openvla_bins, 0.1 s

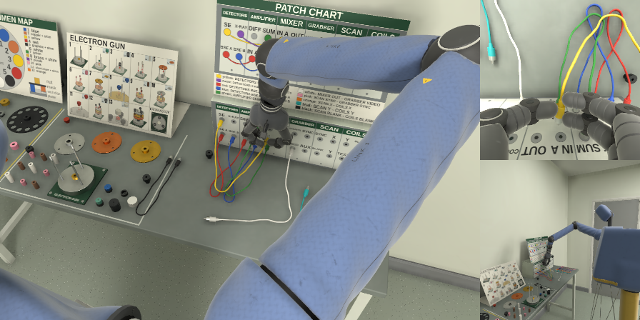R 80 -54 1195, -1 52 86, -95 -28 16, 5, tips 0 -14 159, 15 12 160, -15 14 161. Base. Camera 1843, 0 -66 -75

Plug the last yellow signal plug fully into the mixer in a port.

128 125 131 128 128 127 0 128 128 128 128 128 128 128 128 128 128 128 128
